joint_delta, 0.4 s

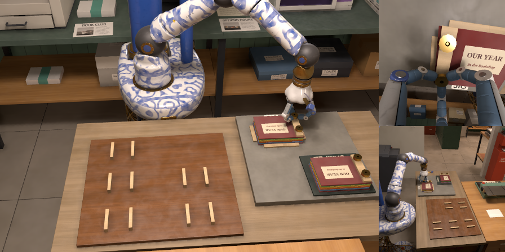R joints -72 46 -24 78 20 60 162, 365 464 60, 1 0 -100, -47 -88 -1, 20, tips 0 -18 131, 15 9 131, -16 8 131. Torso joints 573. Base. Camera 1400 -70 995, -74 12 -66, 16 99 0

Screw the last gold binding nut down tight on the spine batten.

R544490574494436497212505t500497500i502501501m497502501 B500500500
